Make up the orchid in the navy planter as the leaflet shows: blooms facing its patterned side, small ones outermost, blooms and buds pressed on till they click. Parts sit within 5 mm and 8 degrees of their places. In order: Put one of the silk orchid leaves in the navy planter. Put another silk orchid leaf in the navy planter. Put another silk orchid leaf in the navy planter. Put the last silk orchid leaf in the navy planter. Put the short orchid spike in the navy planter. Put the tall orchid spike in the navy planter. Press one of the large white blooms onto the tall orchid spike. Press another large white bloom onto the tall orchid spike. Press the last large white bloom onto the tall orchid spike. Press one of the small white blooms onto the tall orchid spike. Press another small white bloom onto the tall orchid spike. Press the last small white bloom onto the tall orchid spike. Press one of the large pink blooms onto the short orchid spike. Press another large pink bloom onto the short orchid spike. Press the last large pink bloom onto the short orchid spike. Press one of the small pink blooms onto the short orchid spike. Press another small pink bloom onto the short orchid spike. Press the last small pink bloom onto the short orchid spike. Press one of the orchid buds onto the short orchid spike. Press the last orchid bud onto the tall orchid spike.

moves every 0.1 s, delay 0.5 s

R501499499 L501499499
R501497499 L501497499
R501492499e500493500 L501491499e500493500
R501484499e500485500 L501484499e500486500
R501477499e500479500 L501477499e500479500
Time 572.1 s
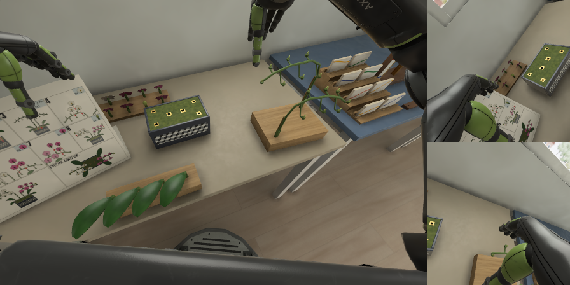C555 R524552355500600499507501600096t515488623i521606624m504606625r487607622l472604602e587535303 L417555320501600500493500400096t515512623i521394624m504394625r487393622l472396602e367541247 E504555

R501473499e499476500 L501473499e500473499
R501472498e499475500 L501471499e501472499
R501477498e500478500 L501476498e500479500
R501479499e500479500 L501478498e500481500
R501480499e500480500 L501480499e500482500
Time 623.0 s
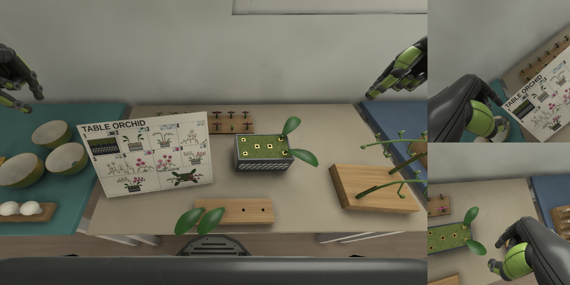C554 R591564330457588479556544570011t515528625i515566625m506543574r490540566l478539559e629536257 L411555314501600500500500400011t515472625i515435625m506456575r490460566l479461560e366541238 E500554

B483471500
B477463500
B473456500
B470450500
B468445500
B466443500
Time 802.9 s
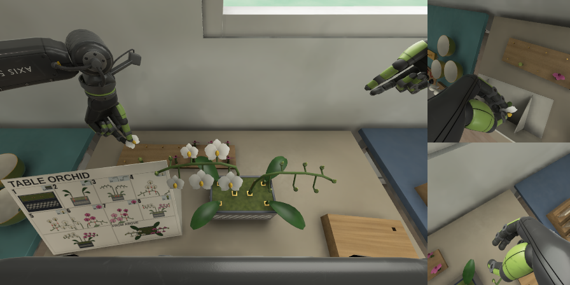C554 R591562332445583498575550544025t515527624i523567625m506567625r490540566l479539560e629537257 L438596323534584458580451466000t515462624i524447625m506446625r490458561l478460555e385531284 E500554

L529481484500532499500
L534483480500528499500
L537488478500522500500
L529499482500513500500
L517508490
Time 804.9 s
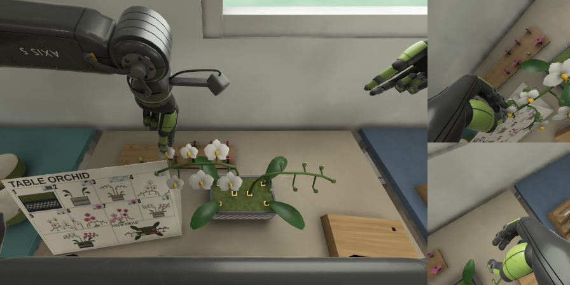C554 R591562332445583498574550544025t515527624i523567625m506567625r490540566l479539560e629537257 L471581305480587455502455411000t515462624i524447625m506446625r490458561l478460555e404519297 E500554

hold
Lt500496499i500501500
hold
hold
hold
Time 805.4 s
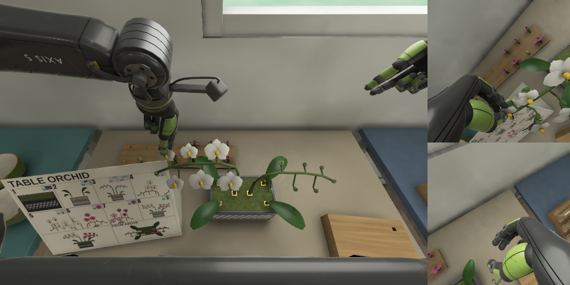C554 R591562332445583498574550544025t515527624i523567625m506567625r490540566l479539560e629537257 L471583305480587455502455411000t515462624i524447625m506446625r490458561l478460555e404520297 E500554

hold
L498499498
hold
hold
hold
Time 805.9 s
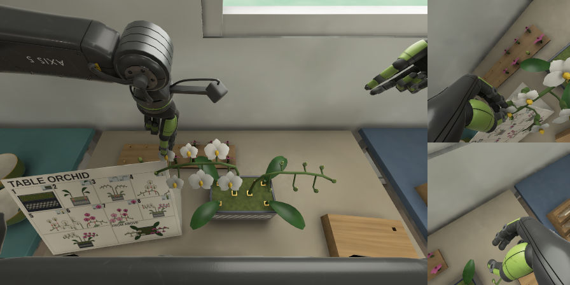C554 R591562332445583498574550544025t515527624i523567625m506567625r490540566l479539560e629537257 L471584305480587455502455411000t515461624i524446626m506446625r490458561l478460555e404520297 E500554

L499501499t501492497i499504498m500504498l501500499
L499503499t501487495i498507498m500506497r500500498l501500498
L499505499t501484494i498507497m499507496r499500497
L499507499t502483493i498507497l500500498
L499509498t503480492i498507497m499507496r500499497l500499498
L500510498t504478490i499507497r500499498
L500511497t504477491i498510496m500507496l500499498
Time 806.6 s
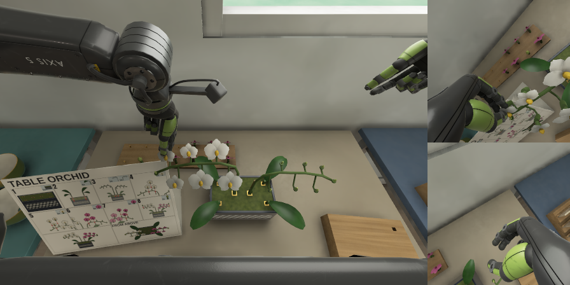C554 R591562332445583498574550544025t515527624i523567625m506567625r490540566l479539560e629537257 L471584305480587456502455411000t515461624i524447626m506446625r490458561l478460555e404520297 E500554

L500511497r500499499
L499512496
L498511496
L497507496
L497502496
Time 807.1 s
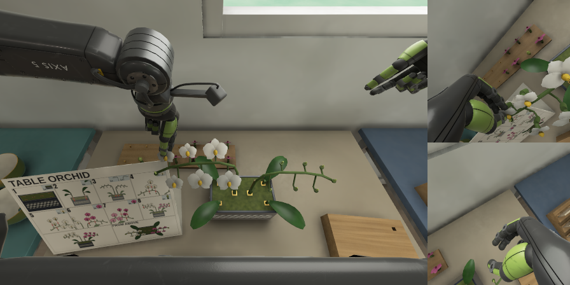C554 R591562332445583498574550544025t515527624i523567625m506567625r490540566l479539560e629537258 L471586306480588456503456410000t513463624i523450624m505450623r490458557l478459552e404521298 E500554

L499497497
L500493498
L501492499500500501500t505479492i497510496m499509496
L502492500499500502500
L501494500
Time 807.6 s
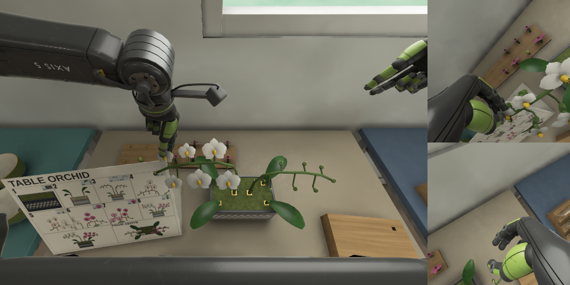C554 R591562332445583498574550544025t515527624i523567625m506567625r490540566l479539560e629537258 L471586306480587456503455411000t511463624i523452624m506450623r490457556l478458551e404522298 E500554

Lt503487495i498508496m500507496
Li499508496
hold
hold
hold
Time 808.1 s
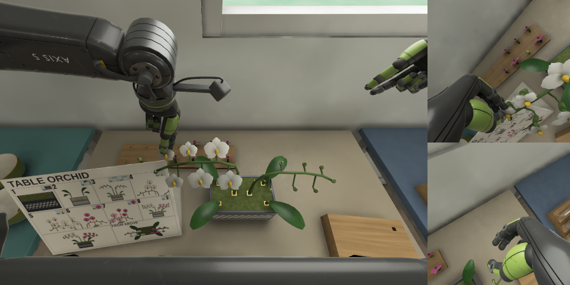C554 R590562332445583498574550544025t515527624i523567625m506567625r490540566l479539560e629537257 L472583306479586454503454411000t512461624i523449625m505448624r490457556l478458551e406520298 E500554

L499502499
L499504499t502489497i498505498m500505498
L499504499t501496499i499502499m500502499
L499501499t500501500i500499500m500499500
Lt500503500i501497500m500497500
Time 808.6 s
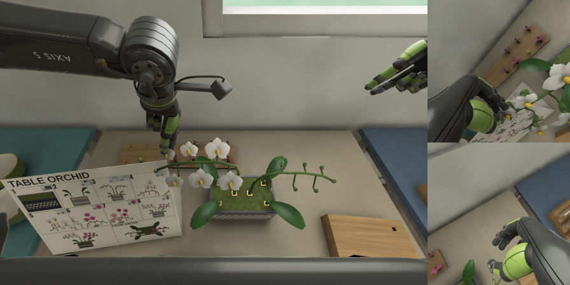C554 R591562332445583498574550544025t515527624i523567625m506567625r490540566l479539560e629537257 L472583306479586454503454411000t512462624i524450625m505448624r490457556l478458551e406520298 E500554

Lt500505500i501495500m500495500
Lt502507500i500489500m500491500r500502503l500502504
Lt503504500m500493501r500503504l500501503
Lt503501500i500494501r500502506l501502506
L499498499m501498501
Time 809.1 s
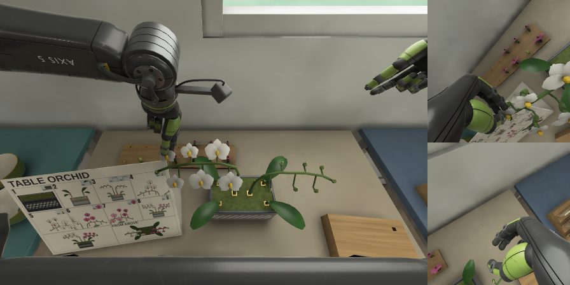C554 R591562332445583498574550544025t515527624i523567625m506567625r490540566l479539560e629537257 L472585306479586454503454411001t511464624i524449625m506447624r490457556l478458551e406521298 E500554

L500493502r500500503l500500503
L502486507r500500502l500500502
L504482516r500500502l500500502
L505482525500497500500r500500502e510492502
L504491532500485499500r500500502
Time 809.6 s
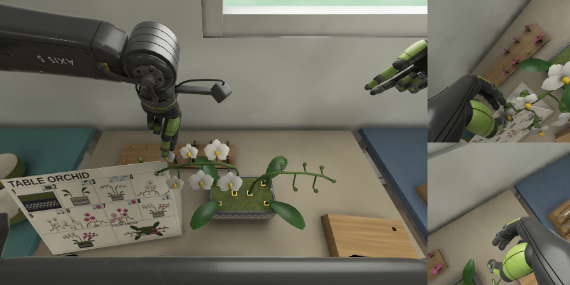C554 R591562332445583498574550544025t515527624i523567625m506567625r490540566l479539560e629537257 L472584306479586454503454411016t514469624i524438625m506439625r490460561l478460556e406520298 E500554

L501502534500473498500
L499510530500467498500
L498512524500466498500
L498515520500466498500
L498516518501466498500e504507505
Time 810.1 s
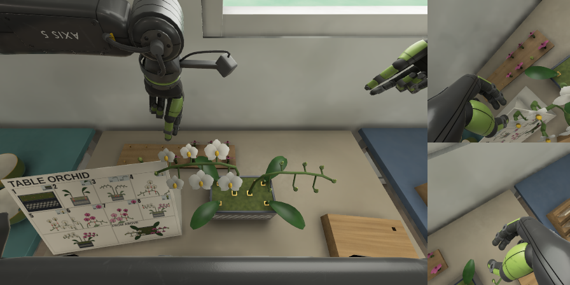C554 R591562332445583498574550544025t515527624i523567625m506567625r490540566l479539560e629537257 L474577315481586454507454411016t515469624i524438626m507438625r490460565l478461559e409518299 E500554

L498518517501467498500e503507504
L499519516502467498500
L499521514502466498500
L498521512502466498500
L498522510502466498500
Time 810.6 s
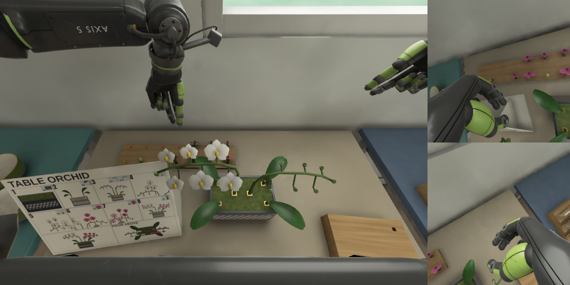C554 R591562332445583498574550544025t515527624i523567625m506567625r490540566l479539560e629537257 L475583328511586450550452428016t515469624i524438626m507438625r490460566l478461559e412522302 E500554

L499522509502466498500
L500523508502466499500
L500523508503466499500e503509504
L500524507503466499500e504508504
L500523506503466499500e504509504
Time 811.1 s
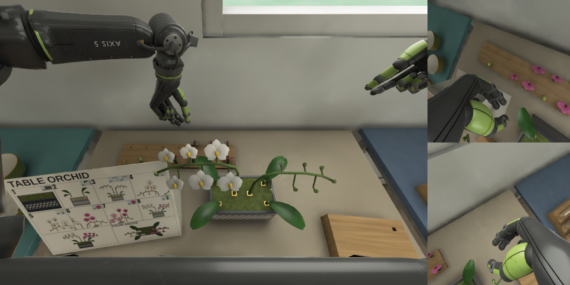C554 R591562332445583498574550544025t515527624i523567625m506567625r490540566l479539560e629537257 L476593337540586469582451470016t515469624i524438626m507438625r490460566l478461559e413527304 E500554

L500524505502466500500e506512505
L501524505503466500500e507511505
L502525504503466501500e508511505
L502525504503466501500e511511506
L502525504502466501500
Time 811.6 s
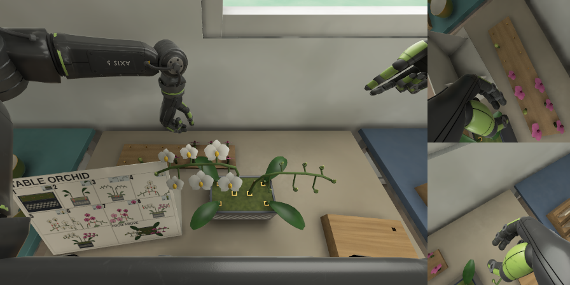C554 R591562332445583498574550544025t515527624i523567625m506567625r490540566l479539560e629537257 L477608344552585506582449526016t515469624i524438626m507438625r490460566l478461559e414532306 E500554

L502525504502466501500
L502525504502466501500
L502526505502467502500
L502533506502470502500
L502537507501475501500
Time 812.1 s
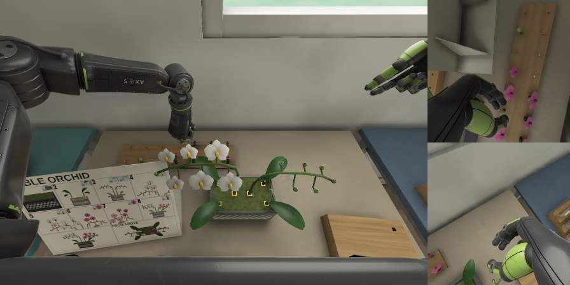C554 R591562332445583498574550544025t515527624i523567625m506567625r490540566l479539560e629537257 L478622349536585539552447567016t515469624i524438626m507438625r490460566l478461559e418538309 E500554

L501532507501485500500
L500523505
L499511502
hold
L499499499
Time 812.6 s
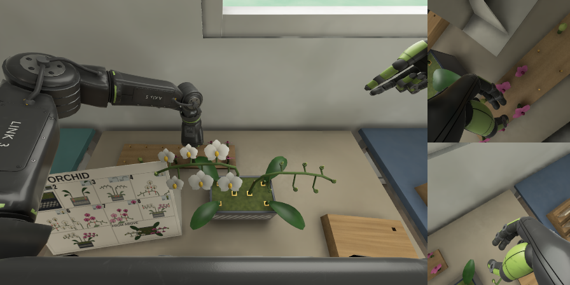C554 R591562332445583498574550544025t515527624i523567625m506567625r490540566l479539560e629537257 L478638353505584554508446584016t515469624i524438626m507438625r490460566l478461559e426547312 E500554

hold
L500500500
L500503503499501500500
L501507506498501500500
L501510508e509518500
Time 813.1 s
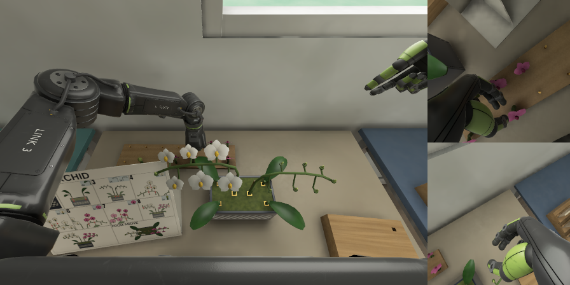C554 R590562332445583498574550544025t515527624i523567625m506567625r490540566l479539560e629537257 L478647355500584555500445584016t515469624i524438626m507438625r490460566l478461559e430555313 E500554

L501512508e508519499
L499512507
L499509505
L499504502
hold
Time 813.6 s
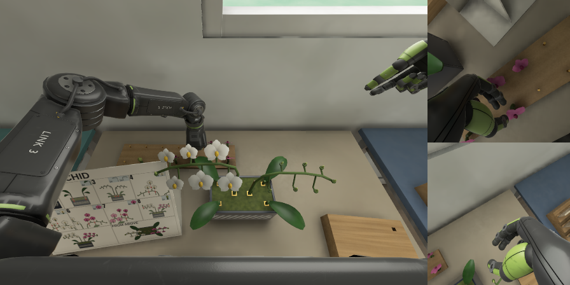C554 R590562332445583498574550544025t515527624i523567625m506567625r490540566l479539560e629537257 L479649357501585553501447585016t515469624i524438626m507438625r490460566l478461559e432557313 E500554

L499499499
Lt500496500i500506500m500505500
hold
Lt500496500i499506500m500505500
Lt500496500i499507500m500506500
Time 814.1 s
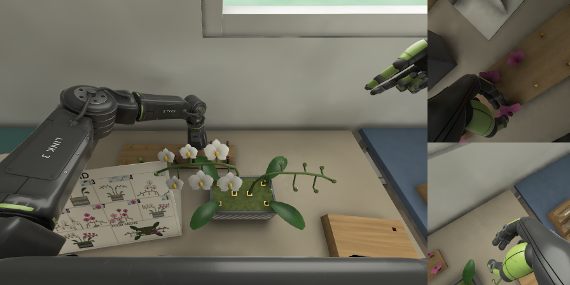C554 R590562332445583498574550544025t515527624i523567625m506567625r490540566l479539560e629537257 L479654360501585553501447585016t515469624i524438626m507438625r490460566l478461559e435563312 E500554

Lt500496500m500505500
Lt500496500i500505499m500506500
Lt500496500i500502499
Lt501498499i499505498m500502499
L499498500t501496498i499506498r500500498l501500498
L499494500r500500497
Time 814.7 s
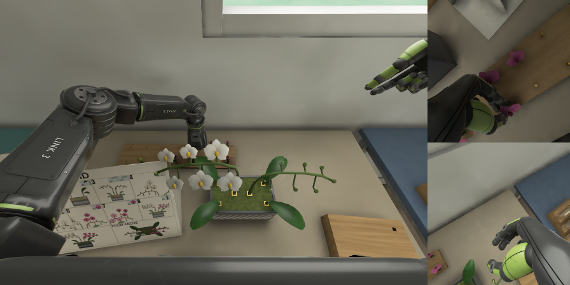C554 R590562332445583498574550544025t515527624i523567625m506567625r490540566l479539560e629537257 L479654360501585553501447585003t515464624i524446626m507445626r490460566l478461559e435563312 E500554

L499488500l500500497
L499485500m499502499r500500497
L499487499
L500492498i499502499r500499498l500499499
L500496499
